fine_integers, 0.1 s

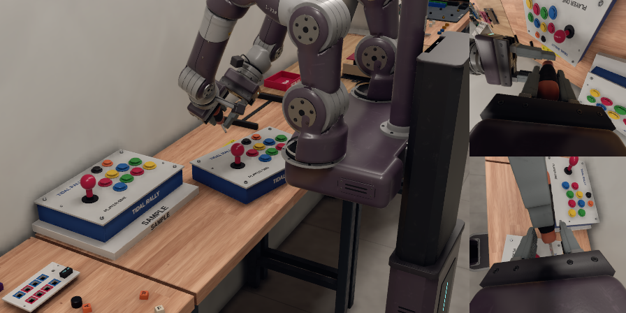R 418 -25 217, 28 66 -70, 93 0 37, 46. L 407 6 242, 24 -72 -65, 27 69 -67, 33. Base. Camera -421 1322 893, 45 -77 -44, -86 -50 -1
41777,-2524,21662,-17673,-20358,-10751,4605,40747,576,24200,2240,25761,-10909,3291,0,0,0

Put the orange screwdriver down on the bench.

41783,-2513,21689,-17672,-20365,-10753,10,40715,597,24249,2240,25749,-10921,0,4,-25,-1
